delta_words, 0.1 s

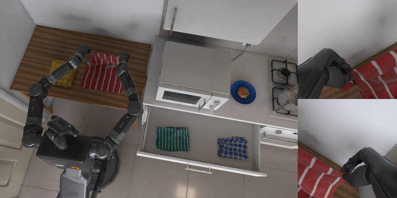R -134 1479 877, -6 88 48, 12 -47 87, 0, tips 12 38 124, 24 49 125, 5 55 126, -10 43 56, -22 42 51. L -391 1478 919, 20 88 44, -17 47 -87, 0, tips 15 -39 124, 21 -52 126, 3 -52 126, -13 -47 122, -28 -49 109. Base. Camera 2441, 5 94 34, 100 -5 0

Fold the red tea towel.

R left 10 down 16 near 26 tipnear 4 ccw 1t508538480i495483491m500481489r500500500l500500500 L left 11 down 15 near 25 tipnear 4 cw 1 tipleft 1t506463480i499522489m502511493r500500500l500500500 B500500500
